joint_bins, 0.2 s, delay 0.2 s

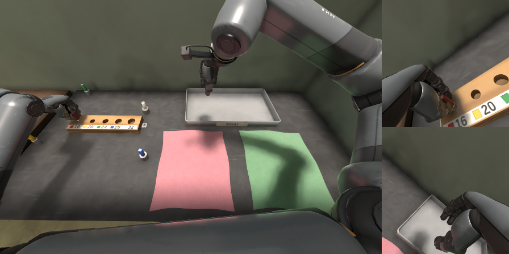R joints 73 65 -42 116 -112 95 -118, 497 -88 1012, 0 0 -100, 100 0 0, 34, tips 17 21 124, 26 72 125, 6 72 125, -15 73 121. L joints -1 56 13 115 52 -72 13, 541 457 864, 8 0 -100, -100 1 -8, 6, tips 16 -34 124, 24 -57 125, 6 -56 124, -13 -50 121. Torso joints 536. Base. Camera 124 -6 1283, 60 -5 -80, -8 -100 0

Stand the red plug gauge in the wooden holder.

128 128 128 128 128 128 128 90 128 128 128 128 128 128 128 128 128 128 128 128 128 128 128 128 128 128 128 0 126 134 130 128 123 130 128 127 129 128 128 128 128 128 128 128
